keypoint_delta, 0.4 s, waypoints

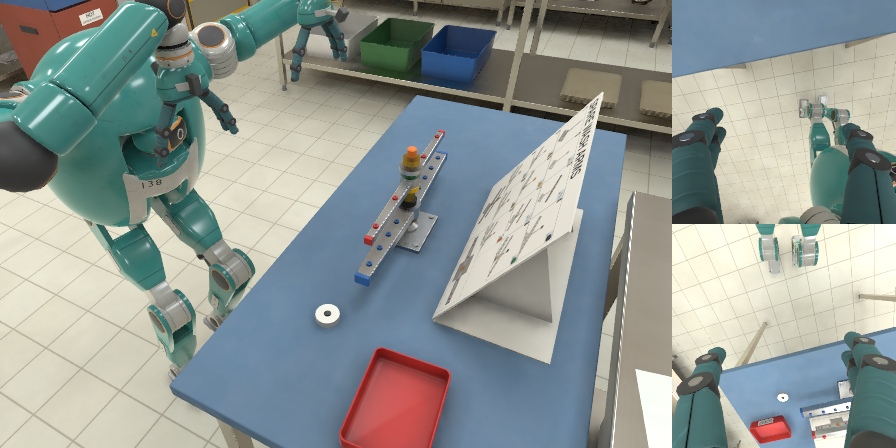R -268 437 743, 0 100 -1, 66 0 75, 126, tips 0 -75 146, 12 74 147, -12 74 147. L -55 422 1038, 0 100 0, -66 0 -75, 126, tips 0 75 145, 12 -74 147, -12 -74 147. Base. Camera 663, -2 66 76, 100 4 0

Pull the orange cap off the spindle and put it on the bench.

R503502496500499501500499501 L503501496500500500500500500 B594482570
